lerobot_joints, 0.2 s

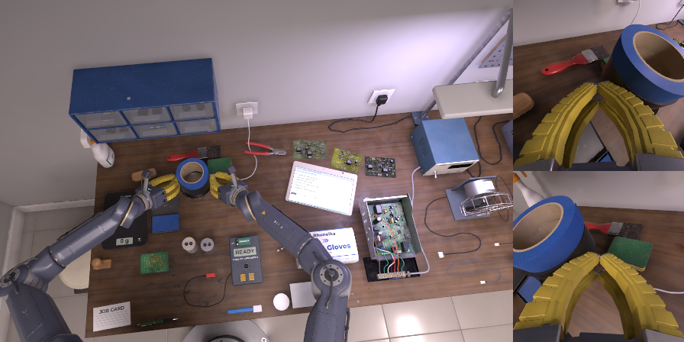R joints 74 -1 -105 64 -105 13 27, 684 282 103, 32 80 -52, 74 -55 -39, 0. L joints 12 59 -26 110 -155 42 41, 623 409 104, 81 -22 -54, -2 -93 36, 0. Camera 322 -41 1312, 35 15 -93, 39 -92 0
{"right_j1.pos": 74.3, "right_j2.pos": -1.5, "right_j3.pos": -105.0, "right_j4.pos": 64.0, "right_j5.pos": -104.7, "right_j6.pos": 13.3, "right_j7.pos": 26.8, "right_grip.pos": 0, "left_j1.pos": 12.3, "left_j2.pos": 59.4, "left_j3.pos": -26.0, "left_j4.pos": 110.3, "left_j5.pos": -154.9, "left_j6.pos": 41.7, "left_j7.pos": 40.9, "left_grip.pos": 0}

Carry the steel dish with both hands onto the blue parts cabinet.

{"right_j1.pos": 74.5, "right_j2.pos": -1.4, "right_j3.pos": -103.4, "right_j4.pos": 66.3, "right_j5.pos": -110.7, "right_j6.pos": 15.1, "right_j7.pos": 31.8, "right_grip.pos": 0, "left_j1.pos": 12.8, "left_j2.pos": 59.1, "left_j3.pos": -25.6, "left_j4.pos": 112.2, "left_j5.pos": -156.0, "left_j6.pos": 43.7, "left_j7.pos": 41.5, "left_grip.pos": 1}
